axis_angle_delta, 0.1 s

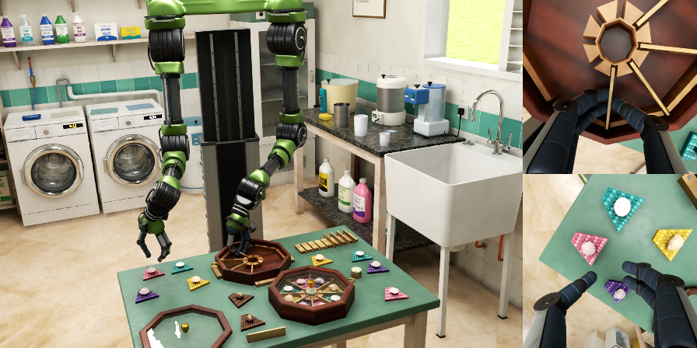R 431 -329 921, 0 0 -100, 54 84 0, 35, tips 0 -27 145, 12 25 147, -12 25 147. L 344 -35 850, 0 0 -100, 55 -83 0, 0, tips 0 8 145, 12 -7 147, -12 -8 146. Base. Camera 2063 -218 1747, -93 15 -33, 17 98 -4

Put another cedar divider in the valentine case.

right position: 0.0 0.0 0.0; gripper: 3.6; thumb: 0.0 0.0 0.0; index: 0.0 0.0 0.0; middle: 0.0 0.0 0.0
left position: 0.0 0.0 -0.1; rotation: 0.16 0.98 -0.15 0.1; thumb: 0.0 -0.1 0.0; index: 0.0 0.1 0.0; middle: 0.0 0.1 0.0
base: 0.0 0.0 0.0
